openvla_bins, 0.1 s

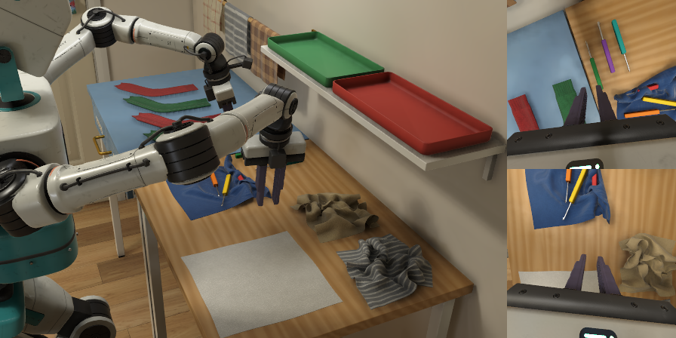R 32 66 1293, -7 77 63, 97 -9 21, 25. L -51 -101 1591, 23 79 56, 21 52 -82, 22. Base. Camera 1554, 0 -87 -50

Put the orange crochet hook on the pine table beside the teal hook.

128 128 128 128 128 128 50 122 126 131 127 129 136 43 128 128 128
